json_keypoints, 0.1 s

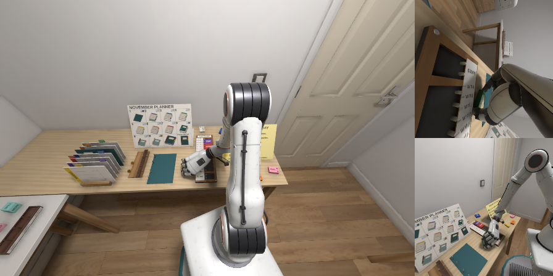R 499 72 22, 60 37 -71, -52 85 1, 32, tips 21 29 177, 21 103 178, 9 61 97, -14 57 87, -30 57 78. Base. Camera 16 127 782, 64 -25 -73, -37 -93 0
{"arm": {"points": [426.6, 27.7, 107.3, 512.1, 50.2, 22.2, 485.1, 94.5, 22.6], "thumb": [21.2, 28.6, 176.6], "index": [21.1, 102.5, 177.9], "middle": [9.3, 61.1, 96.8], "ring": [-13.6, 57.2, 87.1], "little": [-29.6, 56.9, 78.0]}, "base": [0.0, 0.0, 0.000]}

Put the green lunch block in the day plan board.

{"arm": {"points": [427.0, 26.9, 113.6, 508.6, 55.8, 28.5, 489.4, 87.3, 28.8], "thumb": [22.2, 39.6, 174.6], "index": [22.6, 91.5, 175.9], "middle": [9.3, 61.1, 93.0], "ring": [-14.2, 58.2, 83.1], "little": [-29.6, 57.9, 75.1]}}
